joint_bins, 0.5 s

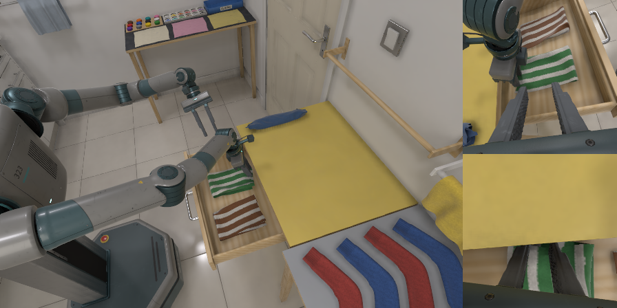R joints 72 -11 -100 37 66 -64 70, 775 81 667, 31 -6 -95, -23 -97 -1, 30. L joints 43 43 -34 93 89 -79 -65, 654 221 843, 15 -67 -73, -98 1 -21, 39. Torso joints 645. Base. Camera 582 -583 1641, 12 63 -77, 95 -29 -9

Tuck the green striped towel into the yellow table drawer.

128 129 129 129 128 128 128 49 128 128 128 127 128 128 128 78 128 128 128 128
